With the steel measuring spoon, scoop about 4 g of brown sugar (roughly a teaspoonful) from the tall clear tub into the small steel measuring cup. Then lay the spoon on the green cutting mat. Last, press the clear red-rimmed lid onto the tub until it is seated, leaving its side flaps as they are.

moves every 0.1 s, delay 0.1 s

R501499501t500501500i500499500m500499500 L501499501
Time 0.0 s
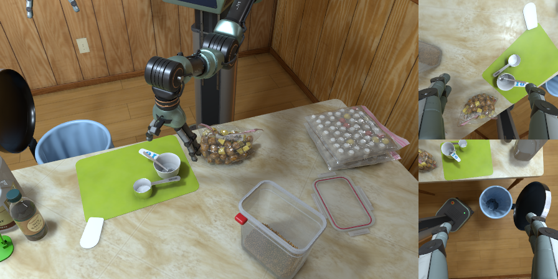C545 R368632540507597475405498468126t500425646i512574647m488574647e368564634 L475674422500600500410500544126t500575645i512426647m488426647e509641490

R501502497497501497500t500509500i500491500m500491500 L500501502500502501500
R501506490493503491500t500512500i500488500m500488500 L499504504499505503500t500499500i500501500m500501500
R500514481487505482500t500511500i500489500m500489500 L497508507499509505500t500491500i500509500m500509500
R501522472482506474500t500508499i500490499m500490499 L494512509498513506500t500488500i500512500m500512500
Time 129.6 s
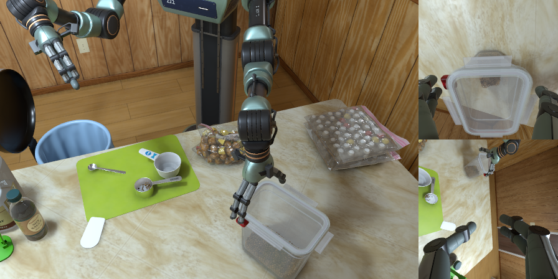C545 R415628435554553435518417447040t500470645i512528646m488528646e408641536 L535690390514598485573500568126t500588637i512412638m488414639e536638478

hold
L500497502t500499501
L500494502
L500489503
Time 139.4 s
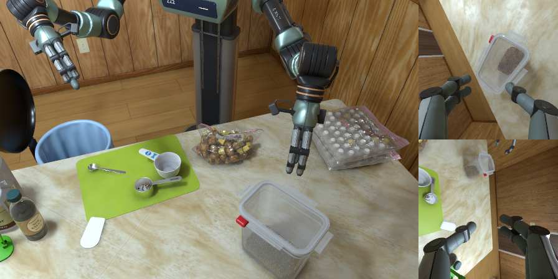C545 R415628435554553435518417447040t500470645i512528646m488528646e408641535 L551652389487586451522550584059t500539645i512462647m488462646e567643485

L499499502
hold
hold
L500499502
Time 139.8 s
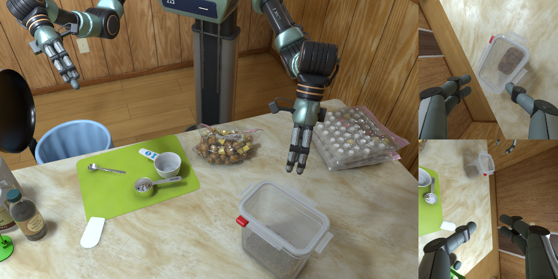C545 R415628435554553435518417447040t500470645i512528646m488528646e408641535 L551652389487587452522550584060t500539645i512462647m488462646e567643485

hold
hold
hold
hold
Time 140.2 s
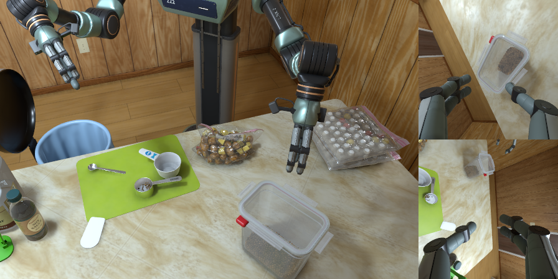C545 R415628435554553435518417447040t500470645i512528646m488528646e408641535 L551652389487587452522550584060t500539645i512462647m488462646e567643485

done
